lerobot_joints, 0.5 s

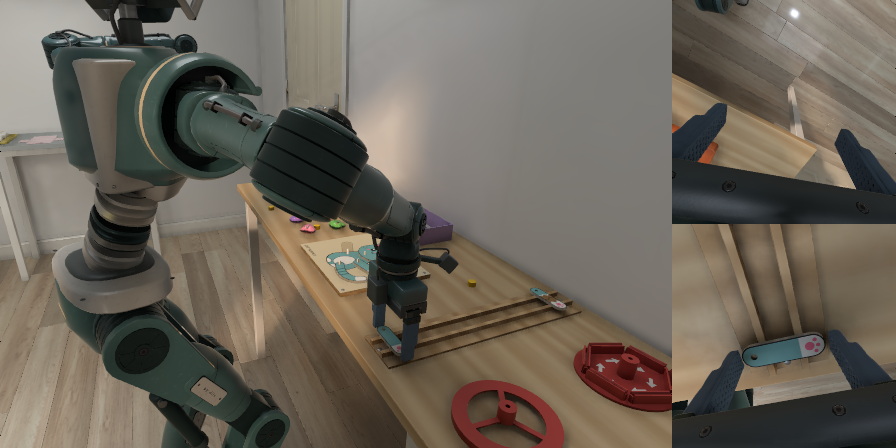R joints 81 102 -113 125 -107 63 44, 247 -433 22, 0 1 -100, -30 -95 -1, 86. L joints 34 108 -25 115 108 -93 16, 309 460 267, 0 0 -100, 0 100 0, 110. Torso joints 384. Base. Camera -223 -841 469, 60 71 -37, 77 -64 1
{"right_j1.pos": 80.8, "right_j2.pos": 102.1, "right_j3.pos": -113.3, "right_j4.pos": 124.6, "right_j5.pos": -107.4, "right_j6.pos": 62.5, "right_j7.pos": 43.6, "right_grip.pos": 79, "left_j1.pos": 34.2, "left_j2.pos": 107.9, "left_j3.pos": -25.5, "left_j4.pos": 115.0, "left_j5.pos": 107.6, "left_j6.pos": -92.6, "left_j7.pos": 16.5, "left_grip.pos": 100, "t1.pos": 384.4, "forward.pos": 0.0, "left.pos": 0.0, "turn_left.pos": 0.0}

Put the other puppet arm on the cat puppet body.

{"right_j1.pos": 81.3, "right_j2.pos": 103.2, "right_j3.pos": -111.4, "right_j4.pos": 125.6, "right_j5.pos": -105.9, "right_j6.pos": 64.8, "right_j7.pos": 42.3, "right_grip.pos": 69, "left_j1.pos": 34.2, "left_j2.pos": 107.9, "left_j3.pos": -25.6, "left_j4.pos": 115.0, "left_j5.pos": 107.6, "left_j6.pos": -92.5, "left_j7.pos": 16.4, "left_grip.pos": 100, "t1.pos": 384.4, "forward.pos": -0.2, "left.pos": -0.1, "turn_left.pos": 0.0}
